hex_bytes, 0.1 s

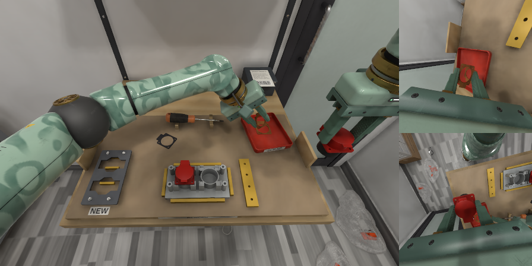R 263 265 216, 0 100 0, -100 0 -2, 44. L 177 387 374, 67 74 0, -74 67 0, 29. Base. Head 0 50. Camera 500, 0 77 64, 100 0 0

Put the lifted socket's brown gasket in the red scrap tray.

800800800800800800B057DE805878800800800BFC800800800800800
